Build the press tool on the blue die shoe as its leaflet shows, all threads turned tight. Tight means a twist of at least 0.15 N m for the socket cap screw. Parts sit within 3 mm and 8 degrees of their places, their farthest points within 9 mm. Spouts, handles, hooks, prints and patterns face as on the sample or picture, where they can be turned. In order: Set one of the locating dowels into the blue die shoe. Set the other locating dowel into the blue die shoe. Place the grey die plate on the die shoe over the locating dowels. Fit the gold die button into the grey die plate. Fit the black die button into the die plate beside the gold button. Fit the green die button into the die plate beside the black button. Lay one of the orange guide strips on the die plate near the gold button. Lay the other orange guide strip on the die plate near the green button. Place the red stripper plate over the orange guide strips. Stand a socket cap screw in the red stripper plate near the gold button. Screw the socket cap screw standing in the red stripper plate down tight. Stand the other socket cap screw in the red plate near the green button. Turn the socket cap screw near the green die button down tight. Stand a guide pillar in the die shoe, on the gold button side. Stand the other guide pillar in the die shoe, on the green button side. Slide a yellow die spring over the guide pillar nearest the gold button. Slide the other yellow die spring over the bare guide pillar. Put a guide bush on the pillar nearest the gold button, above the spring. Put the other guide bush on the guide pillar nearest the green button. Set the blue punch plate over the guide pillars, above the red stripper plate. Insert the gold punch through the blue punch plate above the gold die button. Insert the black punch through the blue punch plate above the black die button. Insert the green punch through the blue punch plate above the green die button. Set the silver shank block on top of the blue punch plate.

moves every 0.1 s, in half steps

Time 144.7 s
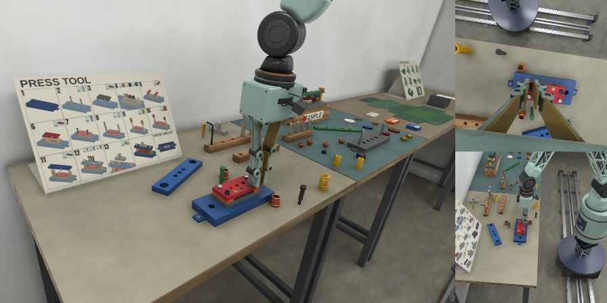C524 R531591416500600500425500433011e592409388

hold
hold
hold
hold
R500500498500512500500
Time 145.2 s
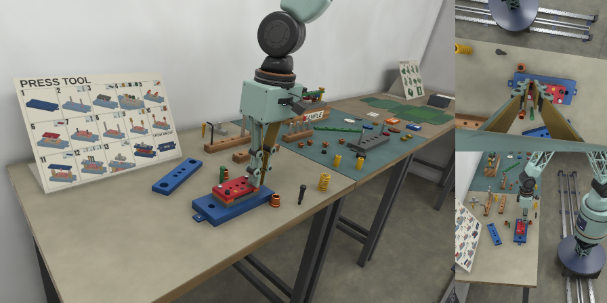C524 R531591416500600500425500433009e592409388

R498500498500532500500
R497500496500546500500
R496500499500550500500
R498500498500542500500
R498500498500528500500
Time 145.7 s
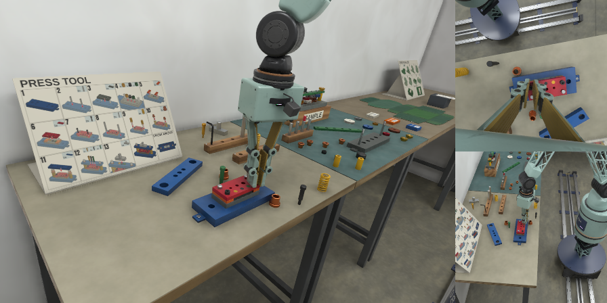C524 R531591416500600500407500463009e592409388

R498500498500516500500
hold
hold
R500500500500502500511
hold
